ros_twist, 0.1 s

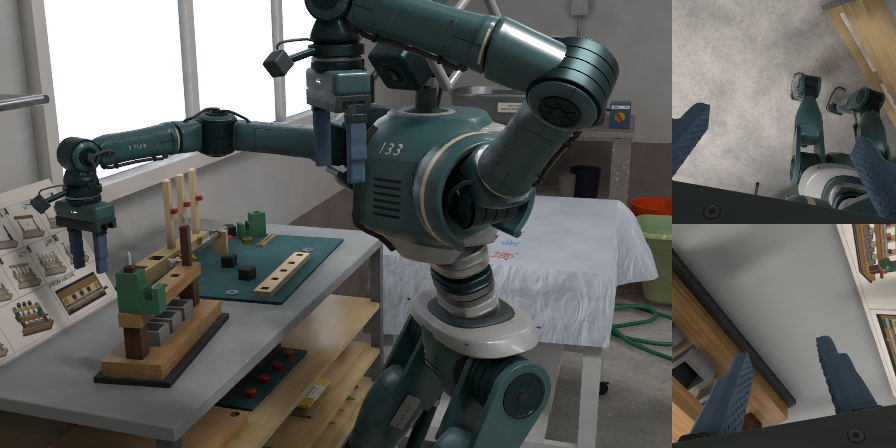R 598 -262 158, 0 0 -100, 62 -78 0, 50. L 299 297 419, 0 0 -100, 0 -100 0, 110. Base. Camera 644 1244 613, -33 -91 -26, -94 34 -2

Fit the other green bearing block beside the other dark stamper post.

right_twist: {linear: {x: 0.000, y: 0.000, z: 0.000}, angular: {x: 0.00, y: 0.00, z: 0.00}}
right_gripper: {position: 0.050}
left_twist: {linear: {x: 0.000, y: 0.000, z: 0.000}, angular: {x: 0.00, y: 0.00, z: 0.00}}
left_gripper: {position: 0.110}
cmd_vel: {linear: {x: -0.021, y: -0.024}, angular: {z: -0.04}}
